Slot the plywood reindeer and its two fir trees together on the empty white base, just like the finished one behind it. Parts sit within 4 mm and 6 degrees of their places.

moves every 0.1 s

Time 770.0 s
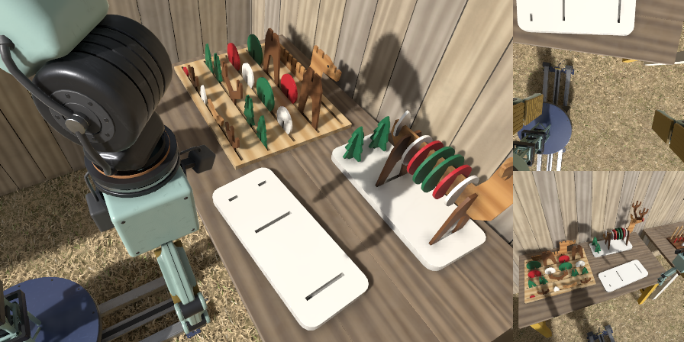C550 R470631311500600500546500411176e395456328

hold
B504500500
B514500500
B528500500
B542500500
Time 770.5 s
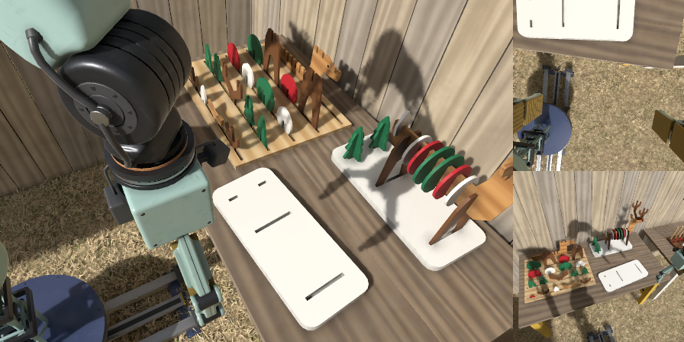C550 R474630314501600500546500411176e399456330

B552500500
B557500500
B558500500
B556500500
B551500500
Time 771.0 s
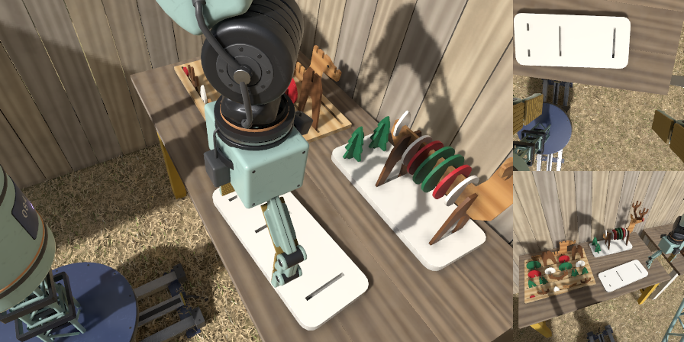C550 R503631329500600500546500411176e425456343

B541500500
B528500500
B513500500
hold
hold
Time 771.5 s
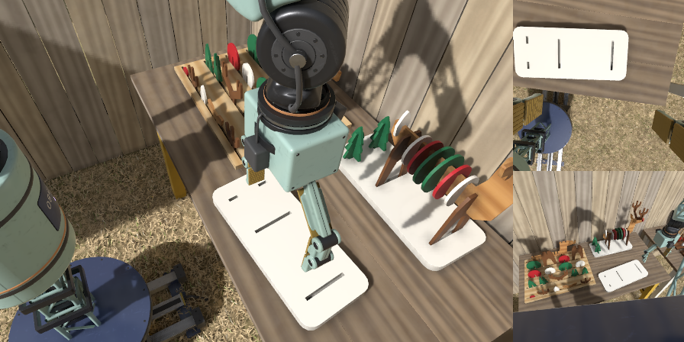C550 R512631333499600500546500411176e437456350

hold
hold
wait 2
R500503500
R500509500e500509500
R500517500e499518500
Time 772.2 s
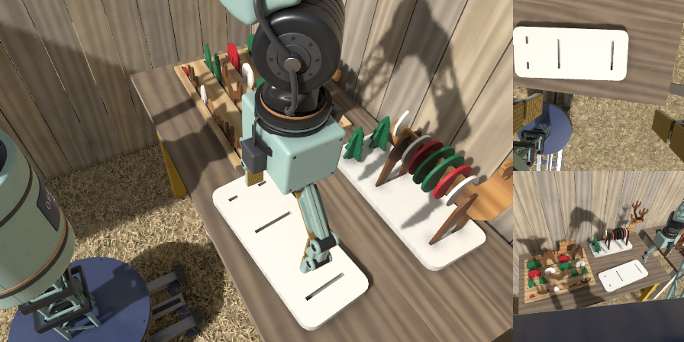C550 R512632333500600500546500411176e437457349

R500524500e500524500
R500528500e503525499
R500526500e502523500
R500523500e500522500
R500520500e499521500
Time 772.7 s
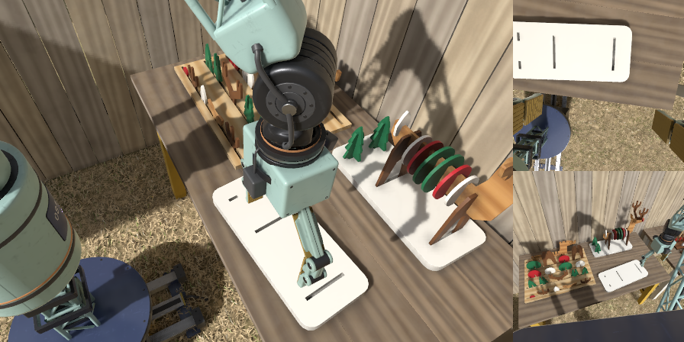C550 R512645333500600500546500411176e438470349

R500521500e500521500
R500520500e500520500
R500518500e499519500
R500514500e496517501
Re496511501
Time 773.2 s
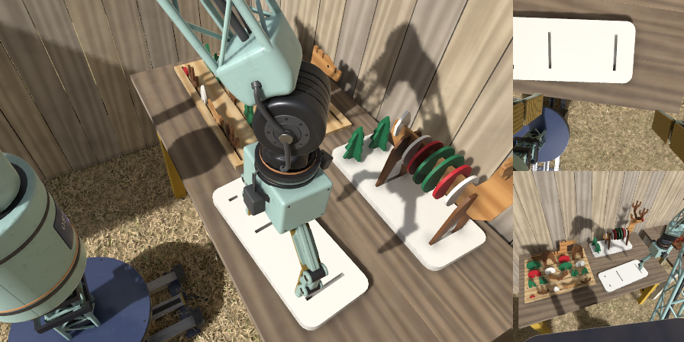C550 R512655333500600500546500411176e437480349

hold
hold
hold
hold
R500493501
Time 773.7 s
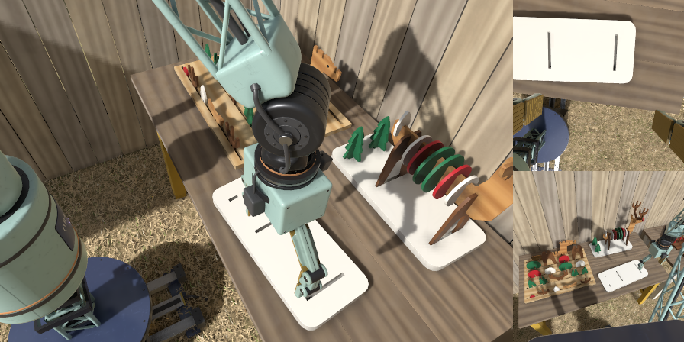C550 R512655333500600500546500411176e437481349

R500484503
R499476509500499500500
R498475517500498500485
R497478530500494500500
R496484542500490501466
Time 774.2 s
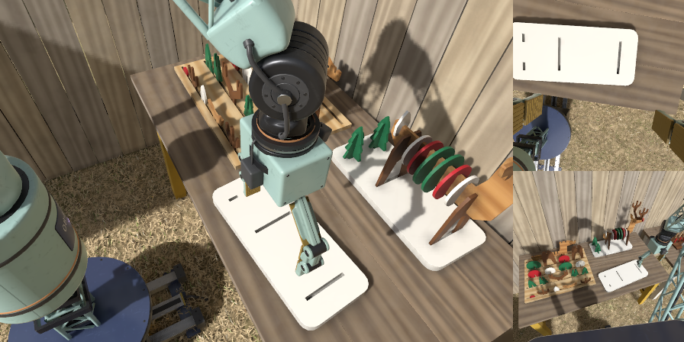C550 R511644340501600500550499413176e429476354

R497492550500487501500
R496498554501485501460
R495503556501484500471
R494506556501483500464
R495508556502482501500
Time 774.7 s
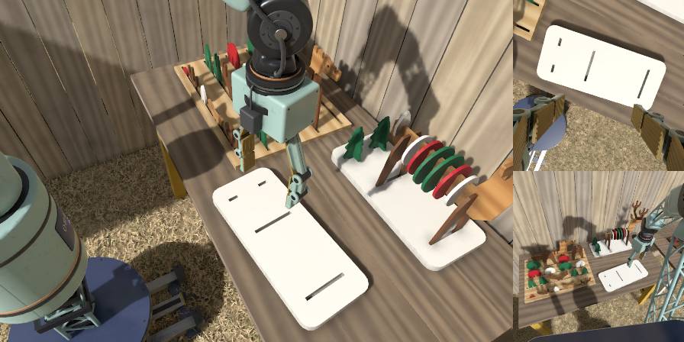C550 R508643365500600498569498427118e426474369

R496509556502482501469
R495510556502482501500
R494510555502481500465
R495510555503481500500
R495509556503481501464
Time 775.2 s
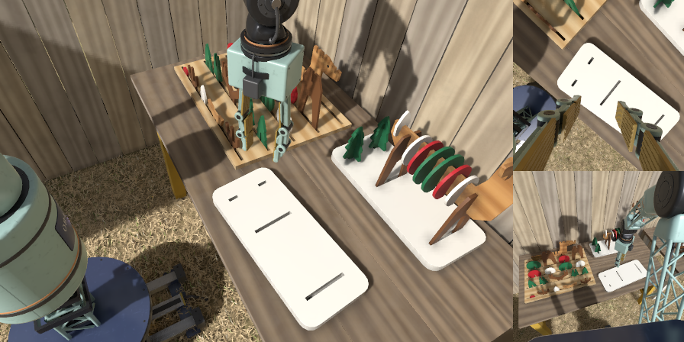C550 R506647394500600498589499455064e428476383

R495509556502481501500
R495510556502480500483
R496510556503480500500
R496509555503481500500
R496510556502481501500
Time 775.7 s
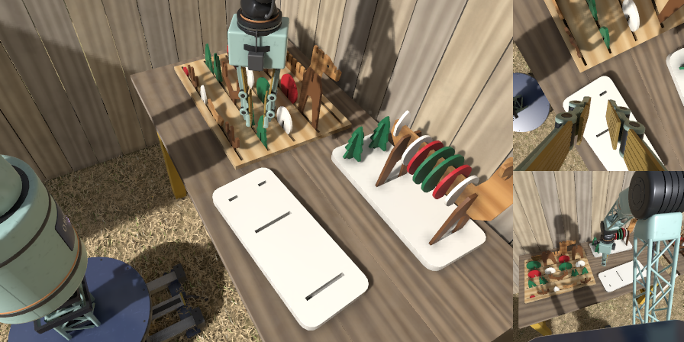C550 R503652426500600498600500492030e430479399

R495509556502481500500
R496510556502482500500
R495510555503483500500
R496510556503483500500
R495512555502484501500
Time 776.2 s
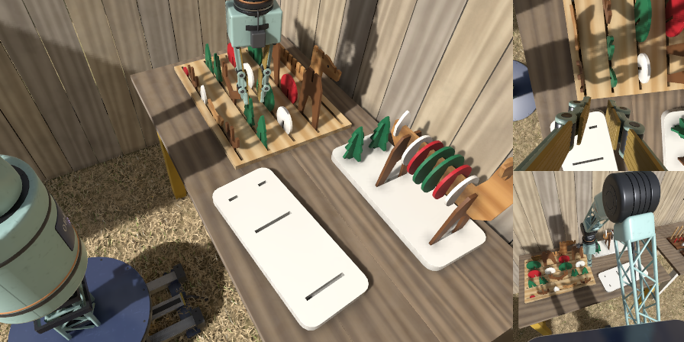C550 R500657455500600498597500524030e431485416

R495514555502485500500
R496519553502486500500
R496524547502490500500
R497528540502494500500
R498529527503497500500
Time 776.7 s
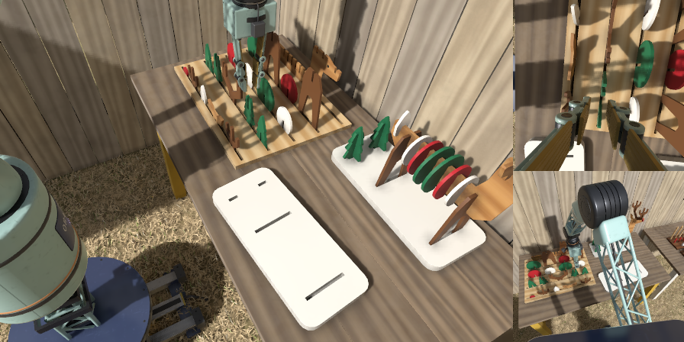C550 R497667481500600498590501544030e435495433

R499527516
R501521506
R501515502
R500507499
hold
